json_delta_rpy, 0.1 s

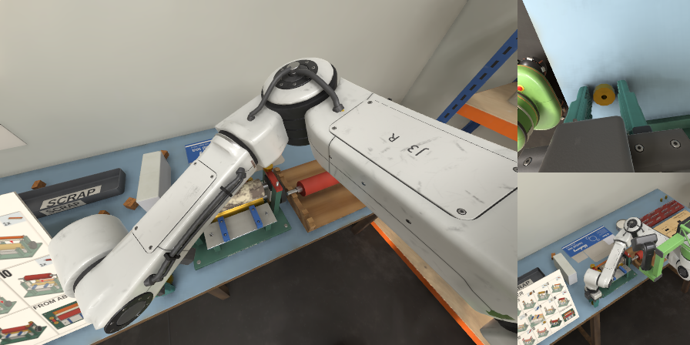R 666 328 15, 0 0 -100, 100 -5 0, 36. Base. Head -25 50. Camera 512 162 482, 58 -27 -76, -43 -91 0

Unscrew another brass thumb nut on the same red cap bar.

{"arm": {"position": {"x": 0.3, "y": 0.2, "z": 10.2}, "rotation": {"roll": 0.0, "pitch": 0.0, "yaw": -0.6}}}
